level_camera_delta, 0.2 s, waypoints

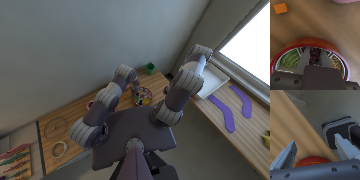R 296 809 335, 0 100 0, 10 0 -99, 94. L 4 870 391, 0 100 0, 49 0 87, 27. Base. Camera 908, 0 90 44, 100 0 0

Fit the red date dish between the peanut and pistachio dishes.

R500500500 L500501500500500500490 B500500500
